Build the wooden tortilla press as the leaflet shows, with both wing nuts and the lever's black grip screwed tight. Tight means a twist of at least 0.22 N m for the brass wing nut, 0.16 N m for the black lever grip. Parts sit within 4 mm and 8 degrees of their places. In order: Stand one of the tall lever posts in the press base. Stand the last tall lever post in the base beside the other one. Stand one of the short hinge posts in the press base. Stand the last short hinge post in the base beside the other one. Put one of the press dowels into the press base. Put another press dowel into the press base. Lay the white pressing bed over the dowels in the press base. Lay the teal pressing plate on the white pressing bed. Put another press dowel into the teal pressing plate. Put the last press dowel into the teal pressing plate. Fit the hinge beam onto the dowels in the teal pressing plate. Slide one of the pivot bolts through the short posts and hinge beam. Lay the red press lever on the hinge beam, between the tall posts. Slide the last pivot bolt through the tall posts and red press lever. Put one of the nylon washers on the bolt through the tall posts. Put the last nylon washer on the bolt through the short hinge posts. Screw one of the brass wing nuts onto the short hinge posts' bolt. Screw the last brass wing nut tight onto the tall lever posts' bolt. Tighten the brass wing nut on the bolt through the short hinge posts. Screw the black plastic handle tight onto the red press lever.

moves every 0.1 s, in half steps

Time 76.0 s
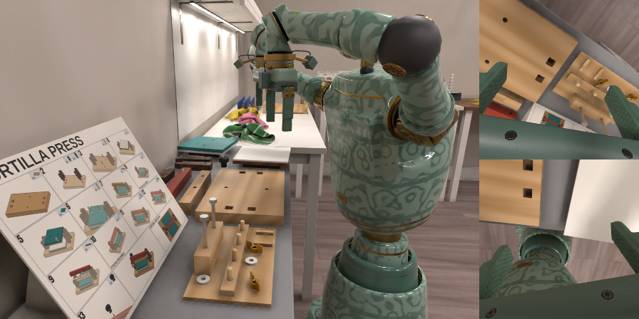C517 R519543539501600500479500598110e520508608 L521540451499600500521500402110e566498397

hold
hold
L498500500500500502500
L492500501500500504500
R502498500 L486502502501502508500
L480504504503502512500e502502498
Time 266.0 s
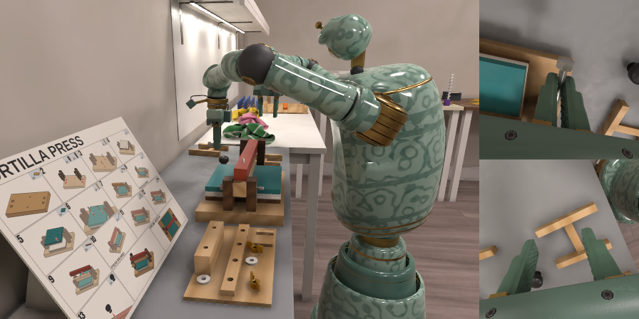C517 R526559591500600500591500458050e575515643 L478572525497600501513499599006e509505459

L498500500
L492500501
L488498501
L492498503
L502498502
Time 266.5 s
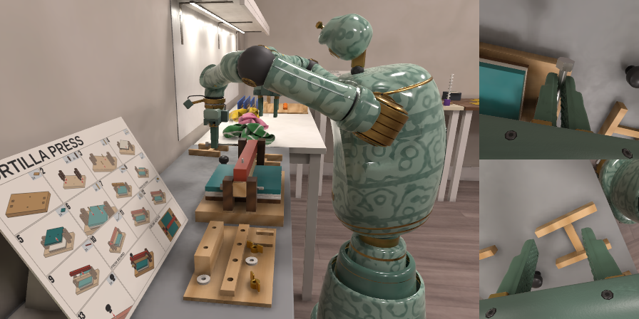C517 R526559591500600500591500458050e575515643 L476573525497600501513500599006e509506461

L512498501
L516498498
L514498496
L512500497
L512500499
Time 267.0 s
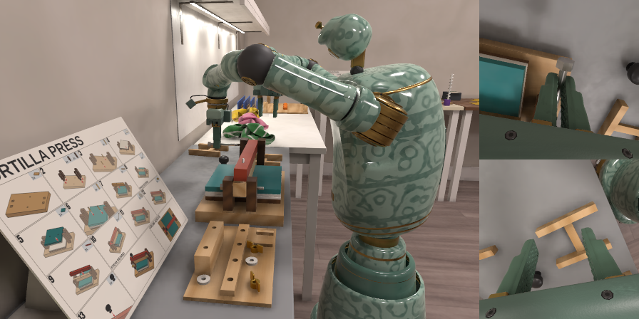C517 R526559591500600500591500458050e575515643 L478572525497600501513499599006e509506460

hold
hold
L504500500
L498500500
L492498499
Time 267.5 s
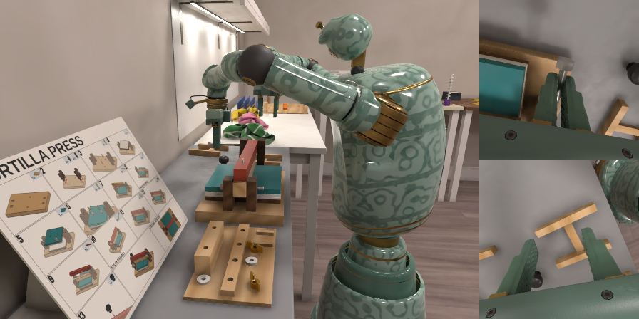C517 R527559591500600500591500458050e575515643 L478573525497600501513500599006e509506460

L488498499
L492500497
L500500496
L509498495
L516496496
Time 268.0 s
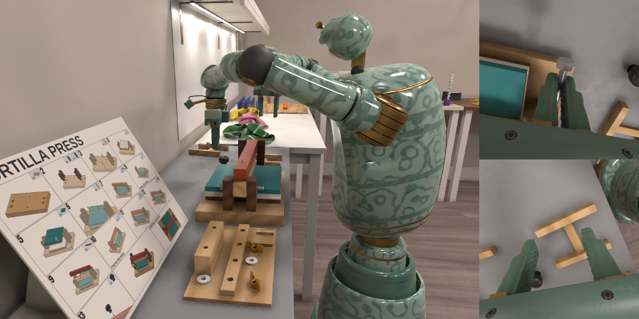C517 R527559591500600500591500458050e575515643 L478573524497600501513500599006e509506460

L516498498
L512498499
hold
hold
hold
L506500499
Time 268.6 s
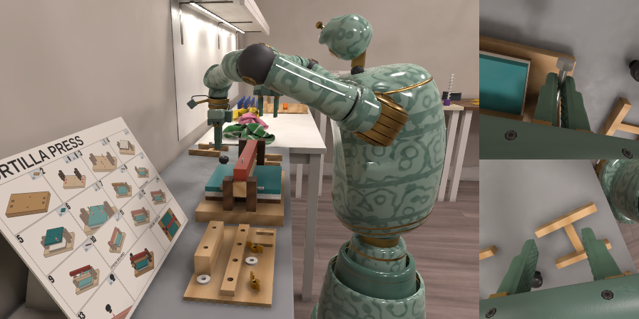C517 R526559591500600500591500458050e575515643 L479572524497600501513500599006e509505459

L512500499
L518498498
L524498497
L522500495
L518500496
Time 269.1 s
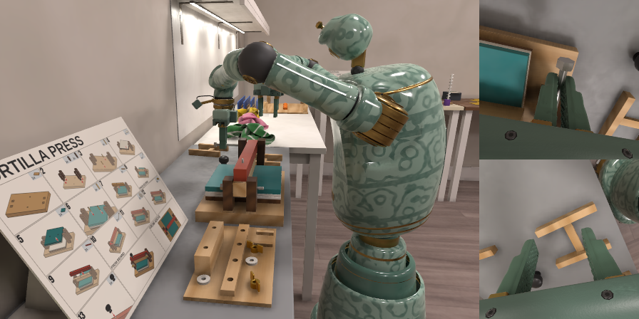C517 R527559591500600500591500458050e575515643 L484573524497600501513499599006e509504457

L514498498
L510498499
hold
hold
hold
L508498499
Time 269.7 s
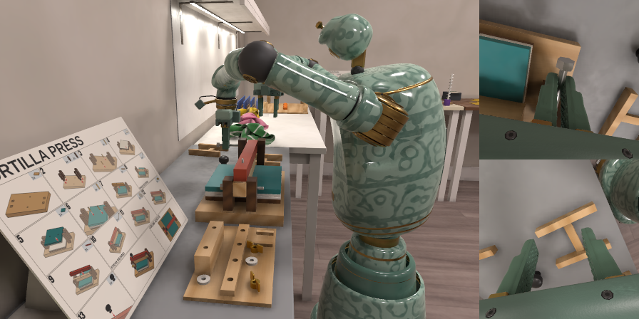C517 R526559591500600500591500458050e575515643 L486573523497600501513499599006e510504456

L516498496
L524498495
L530498494
L528498495
L524498495
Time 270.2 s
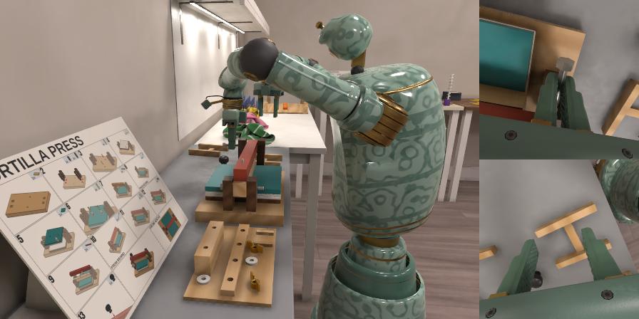C517 R527559591500600500591500458050e575515643 L491573522497600501513499599006e510503454

L518498496
L512498497
L506498499
hold
hold
hold
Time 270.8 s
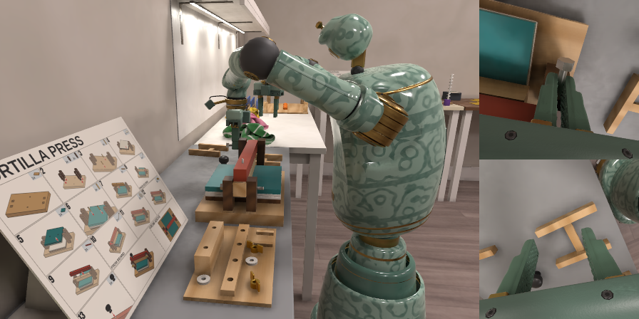C517 R526559591500600500591500458050e575515643 L494573522497600501513499599006e510502453

L502498500498500500520
hold
hold
hold
hold
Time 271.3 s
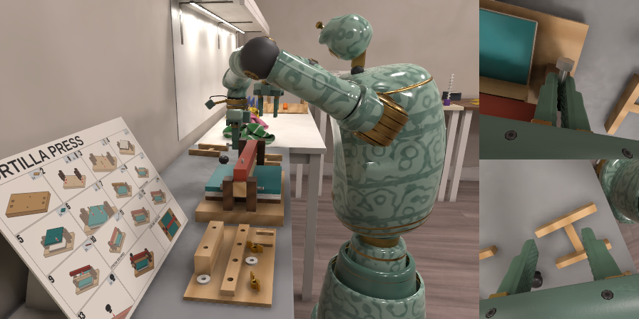C517 R526559591500600500591500458050e575515643 L494573522497600500513500599007e510502454

hold
hold
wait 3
L496500500
L486500502
L470500506
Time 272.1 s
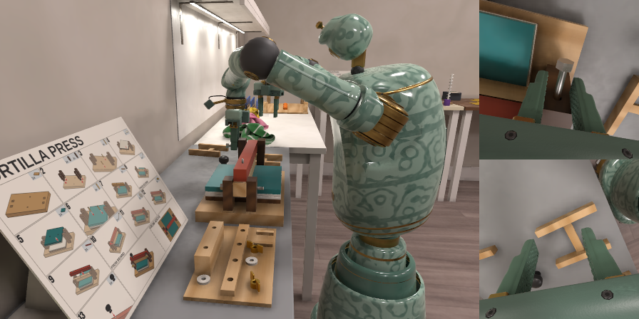C517 R527559591500600500591500458050e575515643 L492573522497600500513500599026e510502454

L455502510
L453502508502500500500
L463502507
L476500503
hold
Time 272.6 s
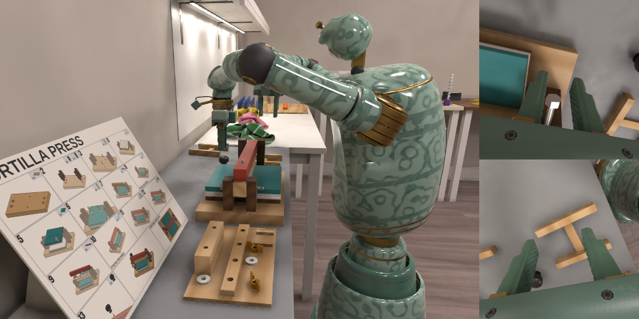C517 R526559591500600500591500458050e575515643 L482573524498600501513500599026e509505458

hold
L502498500500500500474
L500498500
hold
hold
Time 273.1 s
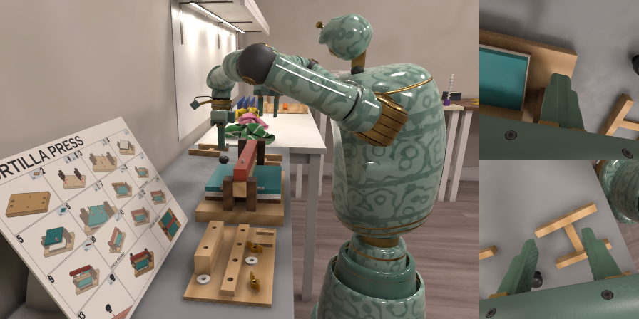C517 R526559591500600500591500458050e575515643 L482573524498600501513500599000e509505458

hold
L504498500
L508498499
L516498498
L526500495
L532500494
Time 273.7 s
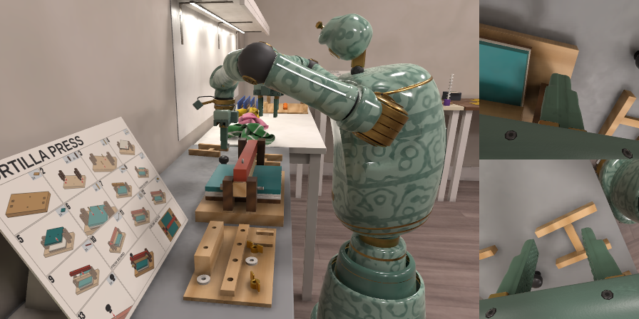C517 R526559591500600500591500458050e575515643 L485573524497600501514500599000e509505457

L534498494
L532498496
L528498497
L520498498
L512500499
